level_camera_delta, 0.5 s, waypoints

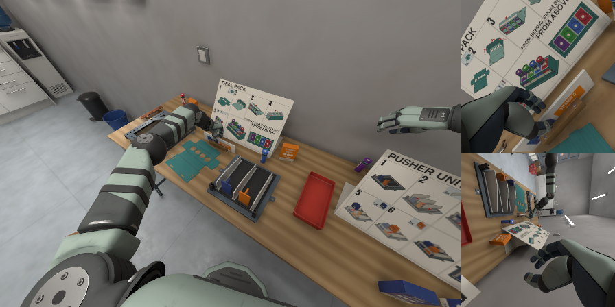R 466 298 353, 13 82 56, -91 -12 39, 17, tips 12 24 104, 20 55 105, 5 54 105, -8 34 55. L -69 567 608, 0 100 0, -56 0 -83, 21, tips 13 -23 104, 20 -56 105, 5 -57 105, -8 -34 55. Base. Camera 636, 0 75 66, 100 0 0

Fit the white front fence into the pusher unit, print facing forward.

R500500500t500500500i500500500m500500500r500500500 L500512500500500500491t500497500i500506500m500506501r500500501 B500500500
